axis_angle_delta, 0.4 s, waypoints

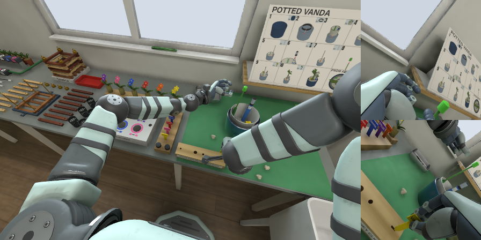R 424 -84 911, 7 -3 -100, 100 -1 7, 0, tips 13 34 104, 20 44 106, 5 45 105, -8 34 52. L 663 -75 1045, 14 -99 0, -99 -14 -1, 21, tips 14 -16 90, 14 -62 92, 5 -37 63, -8 -34 56. Base. Head 15 51. Camera 128 20 1445, 60 16 -78, 25 -97 0

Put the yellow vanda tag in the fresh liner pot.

right position: 1.0 -0.5 0.9; rotation: -0.07 0.24 0.97 0.5; thumb: 0.2 1.4 -0.6; index: -0.2 -0.8 -0.3; middle: 0.0 -0.7 -0.3; ring: 0.0 0.0 -0.3
left position: -0.2 0.3 -0.2; rotation: 0.71 0.01 -0.70 2.2; thumb: 0.0 0.1 0.0; index: 0.1 0.0 0.0; middle: 0.0 0.0 0.0; ring: 0.0 0.0 0.0
base: 0.0 0.0 0.0
